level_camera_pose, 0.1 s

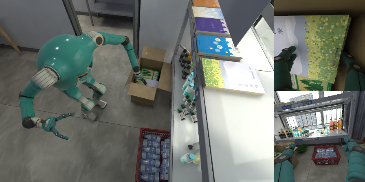R -403 824 298, 100 7 -5, -6 8 -99, 126, tips 0 -75 146, 12 74 147, -12 74 147. L 61 1275 979, 20 98 -4, -94 20 27, 124, tips 0 70 147, 12 -71 146, -12 -71 147. Base. Camera 1592, 2 83 56, 100 -2 0
R399706324600507495494508401126t500500500i500500500m500500500 L515819495520598496406520527124t500500500i500500500m500500500 B500500500

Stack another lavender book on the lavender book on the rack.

L517820494521598496406521527126t500504498
